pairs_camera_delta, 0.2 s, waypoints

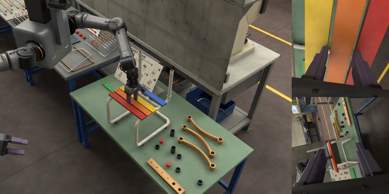R -586 242 1449, 87 22 44, -42 80 42, 56. L -87 18 1945, -4 75 66, -72 44 -54, 46. Base. Camera 1593, 3 -75 -66

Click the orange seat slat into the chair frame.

R: position x=+0 y=+0 z=+0 | L: position x=+0 y=-4 z=-3 grip=-30 | base forward=+0 left=+0 turn_left=+0.0
